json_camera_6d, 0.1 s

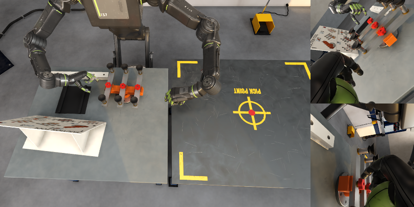R -346 -101 1007, 62 51 59, 48 -85 22, 38, tips 15 10 125, 15 83 126, 6 44 75, -10 40 67, -21 39 60. L 91 -10 909, -21 52 83, 97 24 10, 37, tips 15 -12 124, 15 -83 126, 6 -44 73, -10 -40 65, -21 -39 59. Base. Camera 965, -3 -45 -89
{"right": {"position": [-0.346, -0.101, 1.007], "rotation": [-0.613, -0.151, 0.776, 0.485, -0.847, 0.218], "gripper": 0.038, "thumb": [0.015, 0.010, 0.125], "index": [0.015, 0.083, 0.126], "middle": [0.006, 0.044, 0.075], "ring": [-0.010, 0.040, 0.067], "little": [-0.021, 0.039, 0.060]}, "left": {"position": [0.091, -0.010, 0.909], "rotation": [0.145, -0.823, 0.549, 0.967, 0.236, 0.097], "gripper": 0.037, "thumb": [0.015, -0.012, 0.124], "index": [0.015, -0.083, 0.126], "middle": [0.006, -0.044, 0.073], "ring": [-0.010, -0.040, 0.065], "little": [-0.021, -0.039, 0.059]}, "base": [0.000, 0.000, 0.000]}

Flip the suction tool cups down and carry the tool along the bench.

{"right": {"position": [-0.339, -0.102, 1.018], "rotation": [-0.635, -0.006, 0.772, 0.362, -0.886, 0.291], "gripper": 0.039, "thumb": [0.015, 0.010, 0.125], "index": [0.016, 0.083, 0.126], "middle": [0.006, 0.044, 0.075], "ring": [-0.010, 0.040, 0.067], "little": [-0.021, 0.039, 0.060]}, "left": {"position": [0.085, -0.005, 0.918], "rotation": [0.275, -0.748, 0.605, 0.936, 0.352, 0.010], "gripper": 0.040, "thumb": [0.015, -0.008, 0.124], "index": [0.015, -0.085, 0.126], "middle": [0.006, -0.044, 0.074], "ring": [-0.010, -0.040, 0.066], "little": [-0.021, -0.039, 0.060]}, "base": [0.000, 0.000, 0.000]}
